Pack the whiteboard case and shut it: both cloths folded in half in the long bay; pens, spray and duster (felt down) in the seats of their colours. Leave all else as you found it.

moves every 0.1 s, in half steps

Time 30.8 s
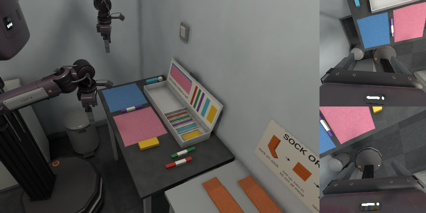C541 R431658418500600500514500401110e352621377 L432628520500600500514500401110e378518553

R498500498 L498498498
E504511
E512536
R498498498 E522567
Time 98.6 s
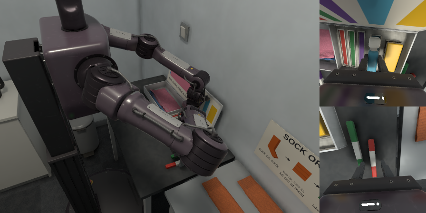C541 R526707392499600500537500407048e526602327 L542700446495599510543511410027e485603473

R501524503 L495516502500500500500
R497514501 L496512500
Re504498506 L498508499
L499504497
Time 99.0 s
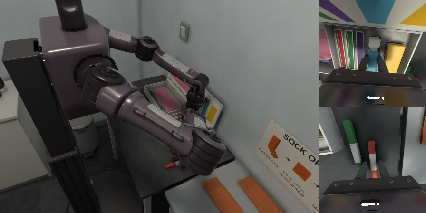C541 R527711392499600500537500407034e527603328 L542704446495599510543511410027e485605470

L497502496
L496502498496500498500
L496504500491500496500
L494508504487500494500
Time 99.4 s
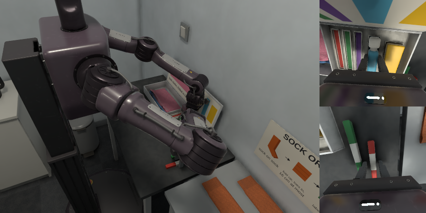C541 R527711392499600500537500407034e527603328 L542705445497600507543508410027e484606473

L493510505486500493500
L496504505491500496500
hold
L496502503
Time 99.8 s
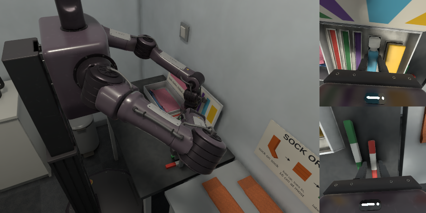C541 R526710393499600500537500407034e527603328 L542706446500600500543500410027e483607479

hold
R499498502501500498476 L496502503500500500513
hold
hold
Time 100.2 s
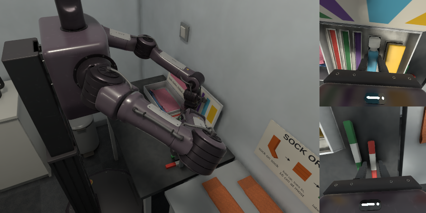C541 R527710393500600501537500407034e527603328 L542706446500600500543500410027e483607480

hold
hold
hold
hold
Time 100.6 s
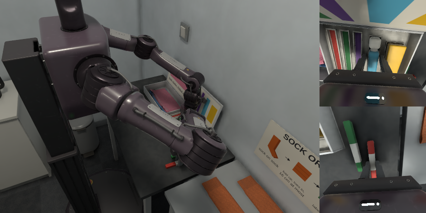C541 R527711393500600501537501407016e527603328 L542706446500600500543500410040e483607480

hold
L496494500
L496484500
L497472501
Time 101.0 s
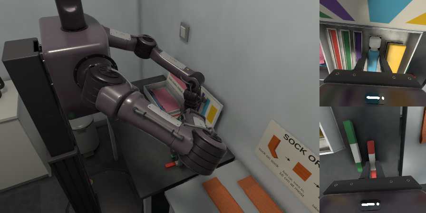C541 R527710393500600501537501407016e527603328 L542705446500600500543500410040e483607480

L497462501
R497496501 L493456501
R497478501 L480456508e500474529
R497454501 L461462517
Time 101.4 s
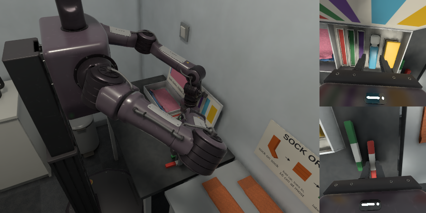C541 R527709393500600501537501407016e526602327 L540696446500600500543500410040e483602486

R497432510497498501500 L435478529
R497424525 L416494537
R496440556500498500500 L409500541
R494466586e534498576 L409500541
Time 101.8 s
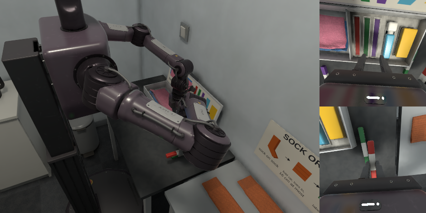C541 R526694399500600501538501408016e529599330 L524693454501600500543500410040e474602503

R495486599 L408500540
R496496605498498499500 L408500540
R493500603500496500500 L408500540e444494557
R493498603 L408500540
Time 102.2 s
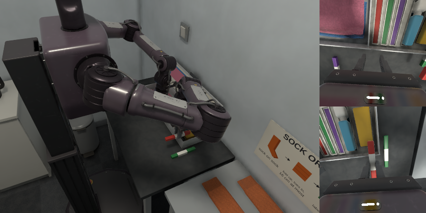C541 R526693422499600500540500408016e535601353 L504694463500600500543500410040e461602518

R493498603 L410498539
R493498603501498498500 L409500538
R495500602e487500605 L409500538
R495498602500498500500e480494606 L410500539
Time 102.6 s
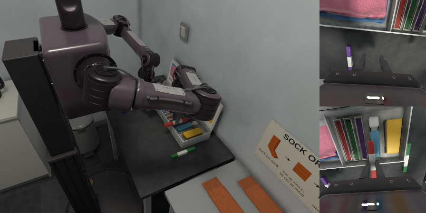C541 R525693445500600500541500409016e534602376 L484694472500600500543500410040e445601529

R495498598 L410500539
R493498588503498499500 L411500537
R496498569503498499500 L417500534
R497498547 L429498528
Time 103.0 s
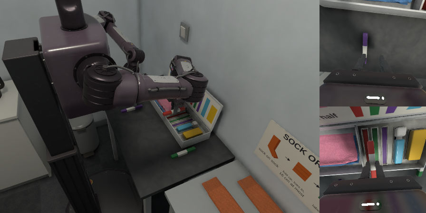C541 R524693465500600500542500409016e527602395 L464694481500600500543500410040e424598536

R500502522 L446498521
R500506504 L463500513
L482500505
R500500496 L496498500
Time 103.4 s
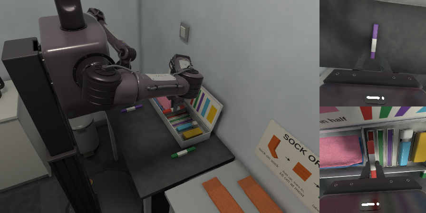C541 R524694468500600500542500409016e525603398 L456694484500600500543500410040e412596537

hold
hold
hold
hold
hold
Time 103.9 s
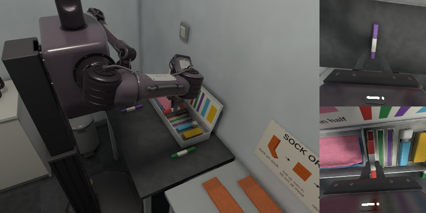C541 R524694468500600500542500409016e525603398 L456694484500600500543500410040e412596537

R498498495 L500500496
hold
hold
hold
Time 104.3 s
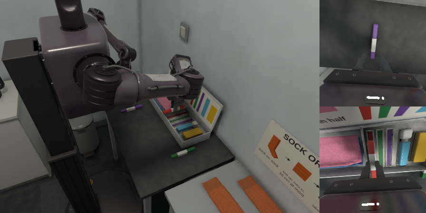C541 R524694468500600500542500409016e526603398 L456694484500600500543500410040e413596537

R510504503507498503500 L507512499500500500497
R521512508513498506500 L514528502e523506498
R523518507516500508500 L522540506
R520520505519500507500 L526546506
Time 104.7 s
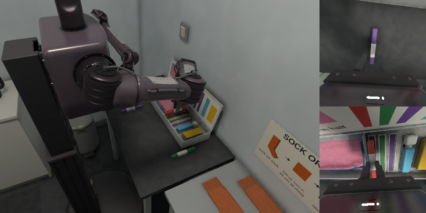C541 R528697470495599510543511410016e527604394 L460701485500600500543500410037e417598537

R513524502515500505500 L520542505
R503524499511500505500 L512534503
R496520498 L506530501
R496514498 L500524500
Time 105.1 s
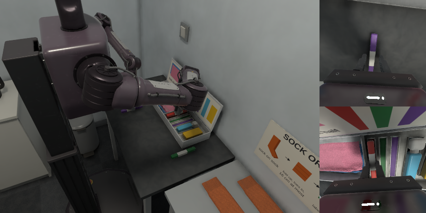C541 R529702470492598516542518411016e528608389 L462709486500600500543500410037e420602536

R499510497 L498512499
R500510496 L499504497
R501506494
R502502492
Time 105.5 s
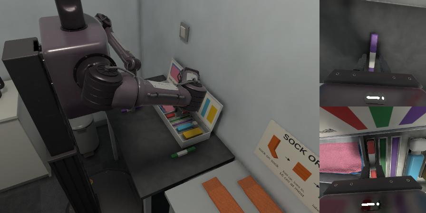C541 R529704470492598516542518411016e527609390 L462710486500600500543500410037e420603535

R501502494494500495500
R500508496485500490500
R499512497478500490500
R498514499478500490500
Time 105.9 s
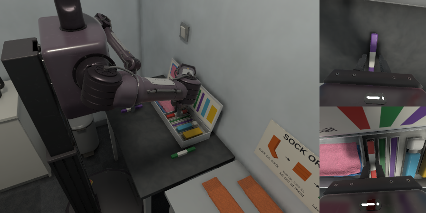C541 R529704470498600504543504410016e524608397 L462710486500600500543500410037e420603535

R498514499486500493500
hold
hold
hold
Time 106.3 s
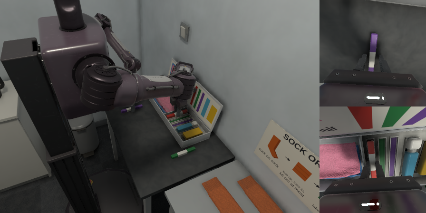C541 R529705470500600500543500410016e521607403 L462710486500600500543500410037e420603535

hold
L500498500
L502498501
hold
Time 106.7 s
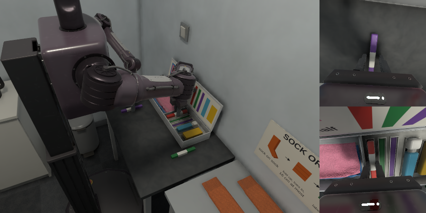C541 R529705470500600500543500410016e521607403 L462710486500600500543500410037e420603535

hold
L501498498
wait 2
R499496497e501492503
R499480497
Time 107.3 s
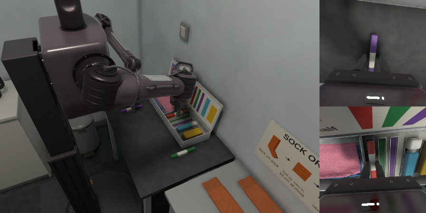C541 R529704470500600500543500410016e521607403 L463710487500600500543500410037e420602535

R499466497
R495464496
R497478496
R497492496
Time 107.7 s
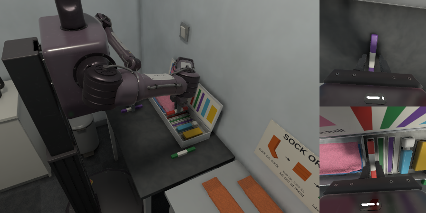C541 R529698470500600500543500410016e523604401 L462710486500600500543500410037e420602535

hold
hold
hold
hold
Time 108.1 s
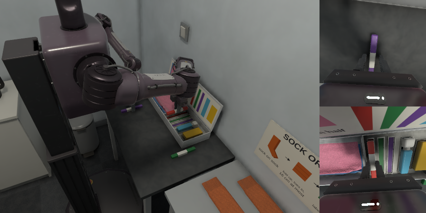C541 R529698470500600500543500410016e523604401 L463710487500600500543500410037e420602535

R499504497509500504500
R499510497518500509500
R500512496522500510500
R499512497522500510500
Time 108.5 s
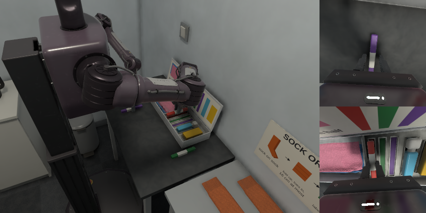C541 R529701470494599513543514411016e527606393 L463710486500600500543500410037e420602535

R498512499514500507500
R496514498
R498512499
R499510497
